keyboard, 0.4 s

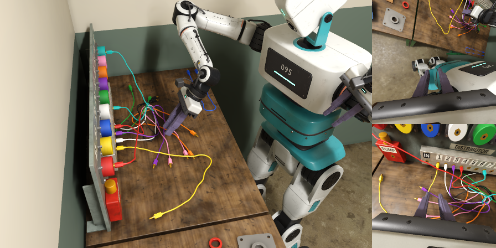R -68 829 935, -56 82 -13, -21 1 98, 28. L 421 614 742, -23 91 34, -48 -41 77, 28. Base. Camera 953, 0 65 76, 100 0 0

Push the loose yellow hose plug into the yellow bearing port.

R> d7 r20 s76 q4 j2
